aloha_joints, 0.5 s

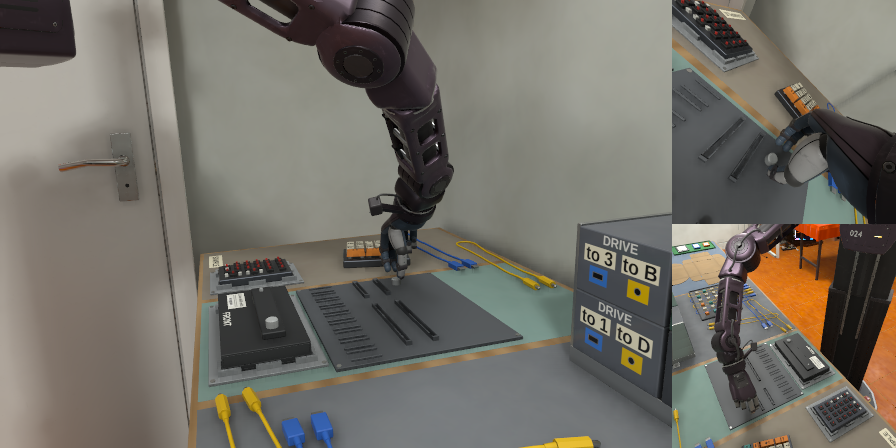R joints 59 33 -103 51 -46 26 108, 545 -175 28, 0 0 -100, 57 82 0, 27, tips 12 19 105, 20 59 105, 6 59 106, -9 34 56, -18 32 50. Torso joints 812. Base. Camera -119 -626 290, 73 64 -22, 65 -76 -5
[1.036, 0.584, -1.799, 0.896, -0.798, 0.461, 1.894, 0.33, 0.012, 0.019, 0.105, 0.020, 0.059, 0.105, 0.006, 0.059, 0.106, -0.009, 0.034, 0.056, -0.018, 0.032, 0.050, 0.812, 0.000, 0.000, 0.000]

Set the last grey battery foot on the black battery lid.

[0.985, 0.539, -1.746, 0.796, -0.772, 0.493, 1.817, 0.33, 0.012, 0.019, 0.104, 0.020, 0.059, 0.105, 0.006, 0.059, 0.106, -0.009, 0.033, 0.056, -0.018, 0.033, 0.049, 0.812, 0.000, 0.000, 0.000]
